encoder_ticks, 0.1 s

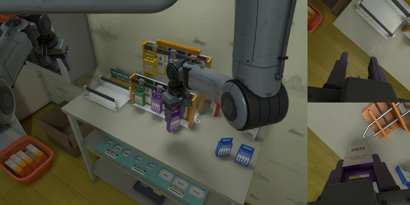R joints -21 8 -13 95 -22 -77 4, 251 -174 156, -8 2 -100, 51 -86 -6, 51. L joints -22 -4 11 121 -23 -78 12, 366 271 322, 34 0 -94, 0 -100 0, 40. Torso joints 738. Base. Camera -356 -109 753, 76 2 -65, 2 -100 -1
1815,2136,1903,3134,1803,1175,2099,51,1795,2004,2174,3427,1784,1159,2184,40,738,0,0,2048

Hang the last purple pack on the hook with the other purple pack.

1838,2121,1824,3105,1952,1175,2229,49,1795,2003,2175,3427,1783,1159,2183,40,738,0,0,2048
